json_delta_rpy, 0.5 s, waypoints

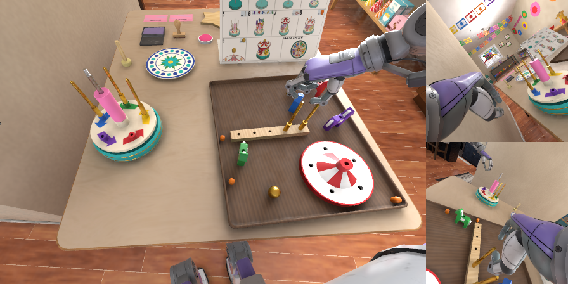R 404 -336 878, 6 8 -100, 57 81 10, 17, tips 17 24 107, 17 69 108, 7 43 74, -10 40 66. L 518 362 909, 43 -24 -87, -76 42 -50, 10, tips 15 -34 125, 21 -60 126, 4 -59 125, -12 -60 122. Base. Head -18 59. Camera 174 -21 1204, 48 -16 -86, -31 -95 0

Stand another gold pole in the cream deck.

{"right": {"position": {"x": 0.2, "y": -0.2, "z": -22.3}, "grip": 0.06, "thumb": {"thumb_x": 0.9, "thumb_y": 7.4, "thumb_z": 0.1}, "index": {"index_x": 2.2, "index_y": -13.3, "index_z": 0.1}, "middle": {"middle_x": 0.0, "middle_y": 0.4, "middle_z": -0.3}, "ring": {"ring_x": 0.0, "ring_y": 0.0, "ring_z": -0.2}}, "left": {"position": {"x": 0.0, "y": 0.0, "z": -0.1}, "thumb": {"thumb_x": -0.1, "thumb_y": 0.3, "thumb_z": -0.2}, "index": {"index_x": 0.0, "index_y": -0.2, "index_z": 0.0}, "middle": {"middle_x": 0.0, "middle_y": -0.3, "middle_z": 0.0}, "ring": {"ring_x": 0.0, "ring_y": -0.4, "ring_z": 0.0}}, "base": {"forward": -0.1, "left": -0.1, "turn_left": 0.0}}
